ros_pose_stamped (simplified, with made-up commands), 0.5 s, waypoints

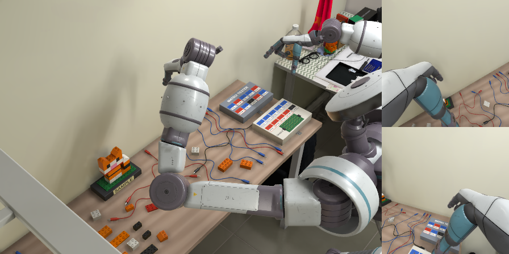R 664 -409 285, 14 49 -86, 98 2 17, 85, tips 21 -14 152, 21 129 153, 8 54 93. L 736 150 436, 0 0 -100, -100 0 0, 85, tips 22 14 152, 21 -129 153, 8 -54 93. Camera -244 1157 1560, 50 -54 -68, -74 -67 -1
right_pose: {position: {x: 0.6644, y: -0.4094, z: 0.2846}, orientation: {x: -0.658, y: -0.705, z: -0.235, w: 0.120}}
right_gripper: {position: 0.0852}
right_thumb: {thumb_x: 0.0214, thumb_y: -0.0138, thumb_z: 0.1518}
right_index: {index_x: 0.0214, index_y: 0.1294, index_z: 0.1525}
right_middle: {middle_x: 0.0083, middle_y: 0.0541, middle_z: 0.0926}
left_pose: {position: {x: 0.7361, y: 0.1504, z: 0.4364}, orientation: {x: 0.707, y: -0.708, z: 0.001, w: 0.001}}
left_gripper: {position: 0.0853}
left_thumb: {thumb_x: 0.0215, thumb_y: 0.0139, thumb_z: 0.1518}
left_index: {index_x: 0.0214, index_y: -0.1292, index_z: 0.1526}
left_middle: {middle_x: 0.0083, middle_y: -0.0545, middle_z: 0.0931}

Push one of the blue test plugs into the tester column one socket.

right_pose: {position: {x: 0.6353, y: -0.3989, z: 0.2722}, orientation: {x: -0.673, y: -0.677, z: -0.209, w: 0.214}}
right_gripper: {position: 0.0858}
right_thumb: {thumb_x: 0.0212, thumb_y: -0.0135, thumb_z: 0.1519}
right_middle: {middle_x: 0.0083, middle_y: 0.0541, middle_z: 0.0925}
left_pose: {position: {x: 0.7361, y: 0.1507, z: 0.4364}, orientation: {x: 0.707, y: -0.707, z: 0.001, w: 0.000}}
left_gripper: {position: 0.0851}
left_thumb: {thumb_x: 0.0215, thumb_y: 0.0136, thumb_z: 0.1519}
left_index: {index_x: 0.0213, index_y: -0.1294, index_z: 0.1525}
left_middle: {middle_x: 0.0084, middle_y: -0.0540, middle_z: 0.0935}
